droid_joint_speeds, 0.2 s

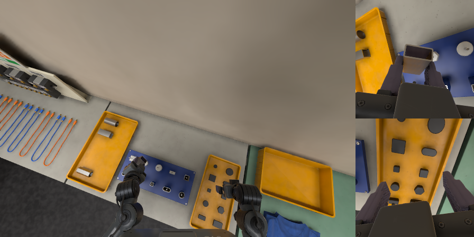R joints -54 0 -1 138 7 -84 -6, 139 -250 172, 0 0 -100, 0 -100 0, 94. L joints -40 17 -32 131 51 -51 -67, 261 202 184, 52 8 -85, -64 -62 -45, 39. Torso joints 634. Base. Head 0 69. Camera 216 0 941, 36 0 -93, 0 -100 0

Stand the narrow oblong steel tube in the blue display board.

[0.00, 0.00, 0.00, 0.00, 0.00, 0.00, 0.00, 0.00, -0.29, -0.16, -0.36, -0.07, -0.26, 0.70, 0.75, 1.00, 0.000, 0.000, 0.000, 0.00, 0.00, 0.00]
